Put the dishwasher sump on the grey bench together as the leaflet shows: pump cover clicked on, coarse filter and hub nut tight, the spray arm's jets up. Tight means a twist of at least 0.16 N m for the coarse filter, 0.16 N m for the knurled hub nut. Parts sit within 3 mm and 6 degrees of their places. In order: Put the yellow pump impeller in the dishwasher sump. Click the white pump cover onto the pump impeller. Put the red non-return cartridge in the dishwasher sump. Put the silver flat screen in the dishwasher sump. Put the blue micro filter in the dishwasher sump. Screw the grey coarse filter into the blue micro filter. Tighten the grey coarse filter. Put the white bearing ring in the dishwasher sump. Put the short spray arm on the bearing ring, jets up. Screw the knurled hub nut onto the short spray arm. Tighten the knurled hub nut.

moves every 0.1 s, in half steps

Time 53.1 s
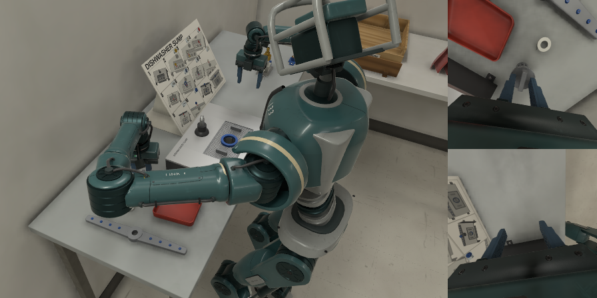C545 R536702547500600500592500460068e611650546 L448717432500600499400500499028e452643359

hold
hold
hold
hold
hold
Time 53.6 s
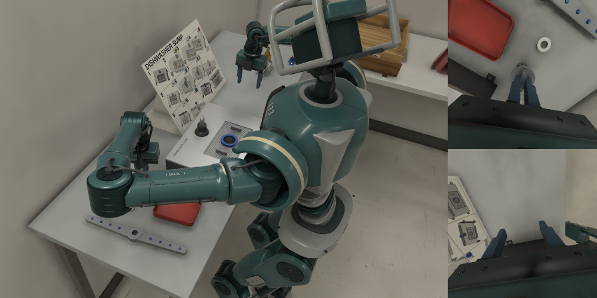C545 R536702547500600500592500460068e611650546 L448717432500600499400500499009e452643359

L500492500
L500476500
L500466500e502480495
L500468500
L500478500
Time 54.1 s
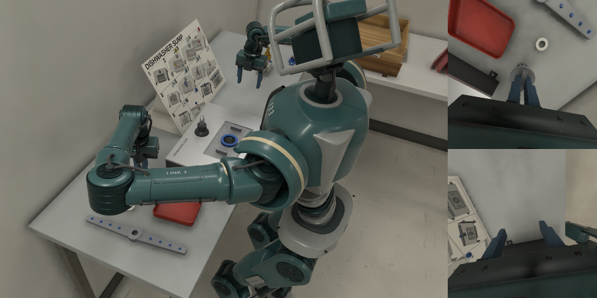C545 R536702547500600500592500460068e611650546 L448711432500600499400500499009e452641358

L500488500
hold
hold
hold
L502470501
L508438506
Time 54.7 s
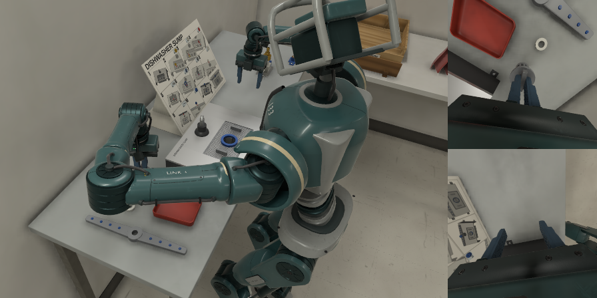C545 R536702547500600500592500460068e611650546 L448708432500600499400500499009e453639358

L531416520
L559416535
L584436552e497458556
L602464562e497464573
L610484568e498472589
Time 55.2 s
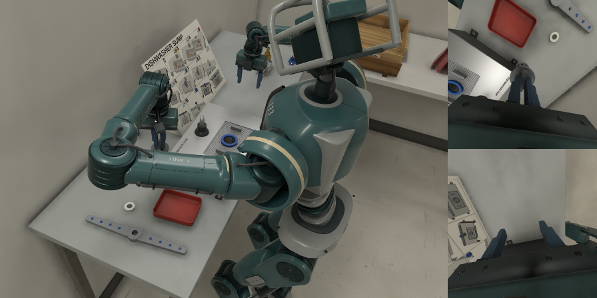C545 R536702547500600500592500460068e611650546 L465690442500600499400500499009e452630368

L609490570e503478597
L611492570e511478605
L612494569
L612494569
L610492568
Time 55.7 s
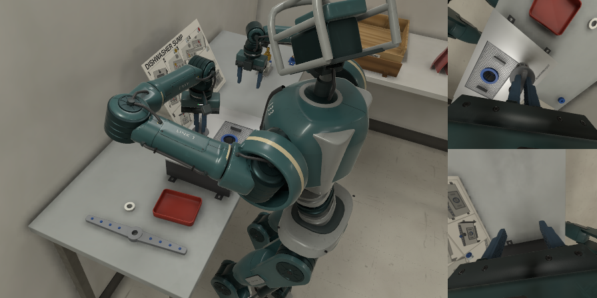C545 R536702547500600500592500460068e611650546 L494688460500600499400500499009e456624396

L605494565
L593496558
L567508542
L541518527
L519528512
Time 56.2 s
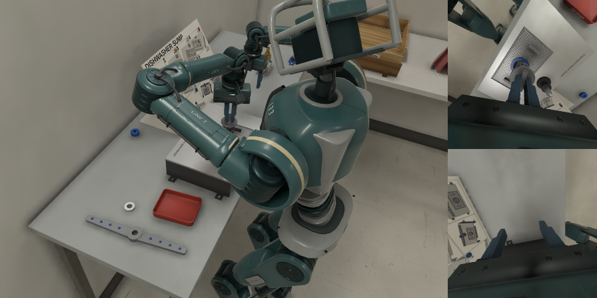C545 R536702547500600500592500460068e611650546 L515689473500600499400500499009e466623416

L508528506
L502518501
L500506500
hold
hold
L500506500
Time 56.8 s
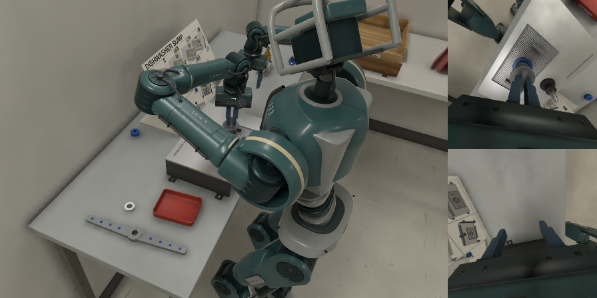C545 R536702547500600500592500460068e611650546 L516693473500600499400500499009e467625418

L500512500
L500514500
L500512500
L500508500
hold
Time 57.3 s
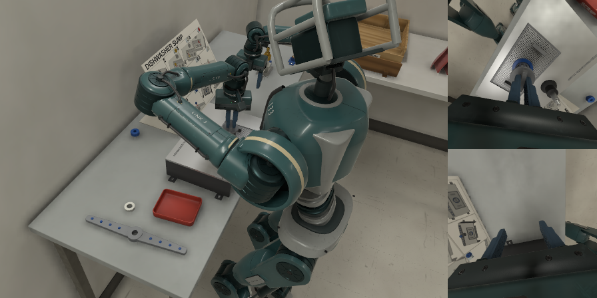C545 R536702547500600500592500460068e611650546 L516696473500600499400500499009e466627418

hold
hold
L500516500
L498532499
L500540500
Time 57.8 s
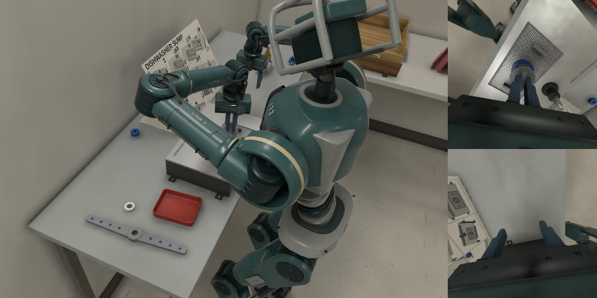C545 R536702547500600500592500460068e611650546 L516699473500600499400500499009e466628419

L500538500
L500532500
L500524500
L500520500
L500518500
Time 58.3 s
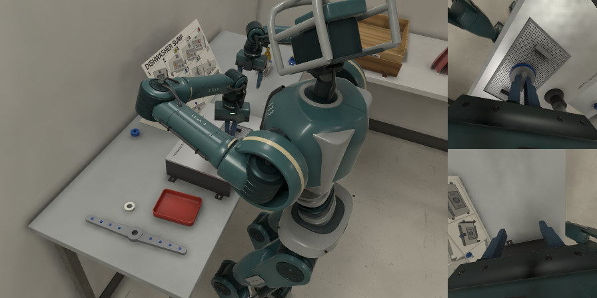C545 R536702547500600500592500460068e611650546 L516707473500600500400500499009e466632420

hold
hold
hold
L501504498500528500500e502498501
L500502500500562500500
L500502500500592500500
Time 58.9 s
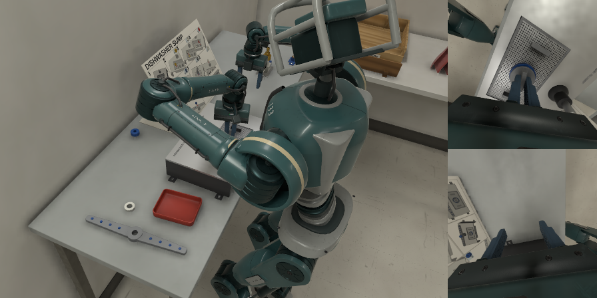C545 R536702547500600500592500460068e611650546 L516708473500600500401500512009e466633421

L500502500500610500500
L498502499500620500500
L498502499500622500500
L498502499500622500500
L498502499500622500500e498506499
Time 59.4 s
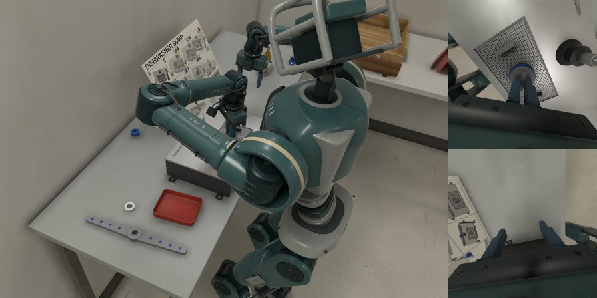C545 R536702547500600500592500460068e611650546 L516708473500600499467501594009e465636420

L498502499500620500500
L498502499500620500500
L498502499500620500500
L498502499500620500500
L499502502500620500500
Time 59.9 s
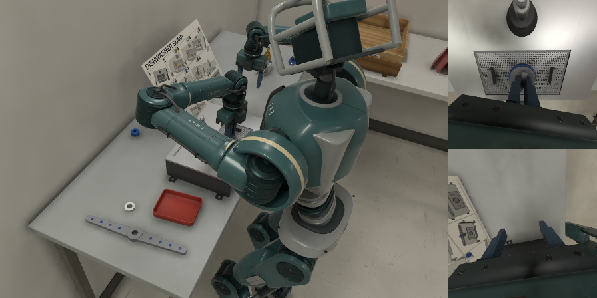C545 R536702547500600500592500460068e611650546 L516708473500600499568501574009e465638420

L499502502500618500500
L499502502500604500500
L499502502500582500500
L499502502500546500500e500496500
hold
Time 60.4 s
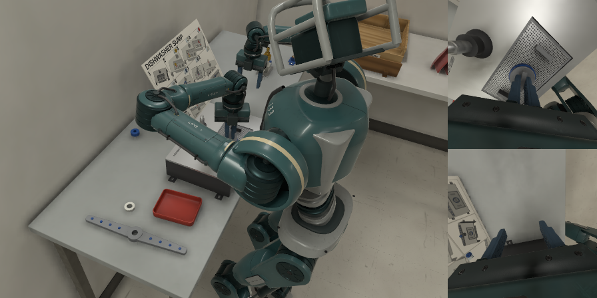C545 R536702547500600500592500460068e611650546 L516708473500600499600500503009e465640420

hold
L499502502500500500500
hold
hold
L499502502500500500540
L499502502500500500540
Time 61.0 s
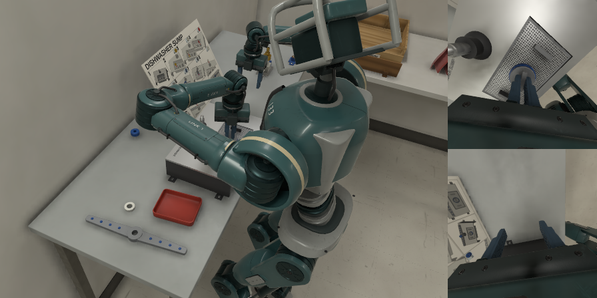C545 R536702547500600500592500460068e611650546 L516708473500600499600500501009e465639420

L500502500500498500540
L501500498500498500535
hold
hold
hold
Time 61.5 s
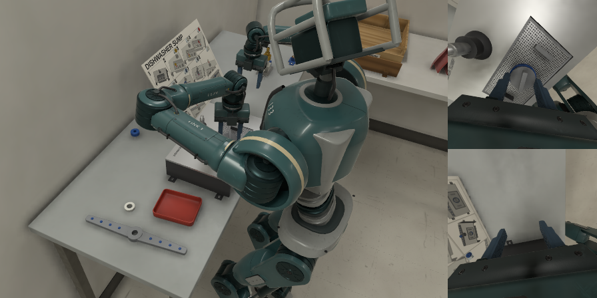C545 R536702547500600500592500460068e611650546 L516708473500600499600500501050e465639420

hold
L500500500500496500500
L500500500500470500500
L500500500500440500500
L500500500500410500500
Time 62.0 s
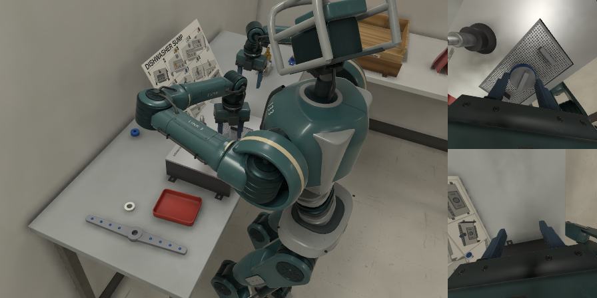C545 R536702547500600500592500460068e611650546 L516708473500600499597501523054e465639420

L500500500500392500500
L500500500500382500500
L500500500500380500500
L500500500500378500500e504488502
L500500500500378500500
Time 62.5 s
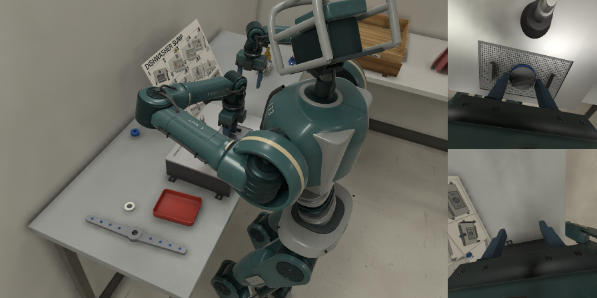C545 R536702547500600500592500460068e611650546 L516708473500600499541501591054e465638420

L502500501500380500500
L500500500500380500500
L500500500500380500500
L500500500500380500500
L500500500500380500500
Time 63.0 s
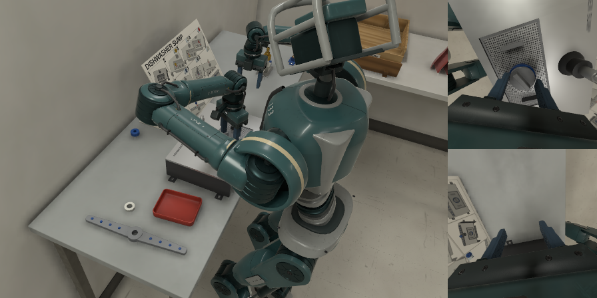C545 R536702547500600500592500460068e611650546 L516708473500600499430501572054e466635420

L500500500500382500500e505482502
L500500500500398500500
L500500500500420500460
L500500500500454500460
L500500500500482500460
